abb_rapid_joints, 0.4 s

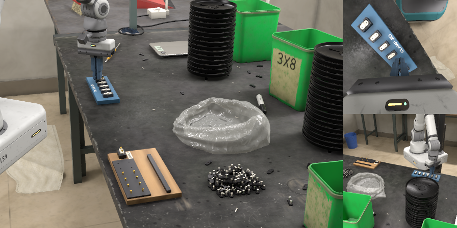R joints -68 21 119 0 40 -25, 223 411 804, 0 -1 -100, -100 -6 0, 4. Torso joints 356. Camera 919 -1003 1385, -27 87 -42, 95 31 3
MoveAbsJ [-68.4,20.8,119.3,-0.4,40.2,-24.9], vmax, fine, tool0;
g_MoveTo 3.7;
Set_torso [355.7];

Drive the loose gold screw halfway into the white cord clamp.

MoveAbsJ [-69.1,20.9,119.5,-0.1,39.8,25.4], vmax, fine, tool0;
g_MoveTo 0.4;
